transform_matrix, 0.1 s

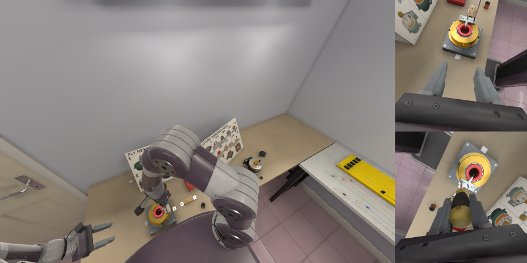R 294 16 255, 1 1 -100, 75 66 1, 32. L 294 262 206, 13 -68 -72, -99 -13 -5, 50. Base. Camera 15 -35 938, 65 -33 -69, -45 -89 0
right matrix: -0.660 0.751 0.006 0.294 0.751 0.660 0.008 0.016 0.003 0.010 -1.000 0.255; gripper: 0.032
left matrix: 0.058 -0.990 0.126 0.294 -0.717 -0.128 -0.685 0.262 0.694 -0.051 -0.718 0.206; gripper: 0.050
base: 0.000 0.000 0.000

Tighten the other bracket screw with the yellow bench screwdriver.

right matrix: -0.606 0.795 0.005 0.294 0.795 0.606 0.007 0.017 0.002 0.009 -1.000 0.253; gripper: 0.000
left matrix: 0.058 -0.990 0.125 0.294 -0.717 -0.129 -0.685 0.262 0.694 -0.051 -0.718 0.206
